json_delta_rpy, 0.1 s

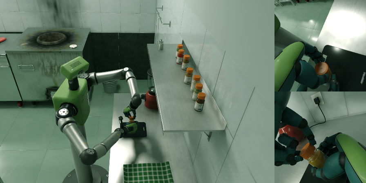R 470 16 1025, -19 85 -49, 97 24 2, 41, tips 15 19 125, 21 75 125, 4 74 126, -13 71 121, -28 73 109. L 465 39 1067, 20 -4 -98, 85 -49 20, 31, tips 16 -22 124, 23 -67 125, 6 -68 125, -10 -43 56, -22 -42 51. Camera 645 -1246 2262, -9 80 -59, 99 13 3

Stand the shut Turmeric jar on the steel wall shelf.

{"right": {"grip": 0.39, "thumb": {"thumb_x": 0.0, "thumb_y": -3.2, "thumb_z": -0.9}, "middle": {"middle_x": -0.1, "middle_y": -2.1, "middle_z": -0.9}, "ring": {"ring_x": 0.9, "ring_y": 3.6, "ring_z": 0.2}}, "left": {"grip": 0.17, "thumb": {"thumb_x": -1.1, "thumb_y": 1.0, "thumb_z": 1.0}, "index": {"index_x": -0.1, "index_y": -0.9, "index_z": 1.0}, "middle": {"middle_x": 0.1, "middle_y": -0.9, "middle_z": 0.9}}}
